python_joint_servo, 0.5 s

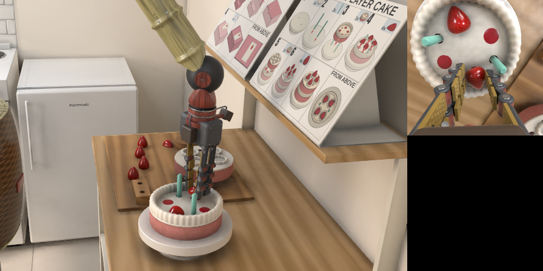R joints 9 33 30 81 3 38 128, 638 -87 1018, -3 4 -100, -66 75 5, 32. Torso joints 421. Base. Camera 551 -1205 1611, 8 92 -38, 100 -7 4
arm.servo_j([0.157, 0.573, 0.516, 1.418, 0.051, 0.665, 2.226])
arm.gripper.move(0.032)
torso.move(0.421)
base.move(0.000, 0.000, 0.000)

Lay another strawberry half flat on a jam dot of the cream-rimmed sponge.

arm.servo_j([0.154, 0.592, 0.526, 1.412, 0.050, 0.639, 2.235])
arm.gripper.move(0.047)
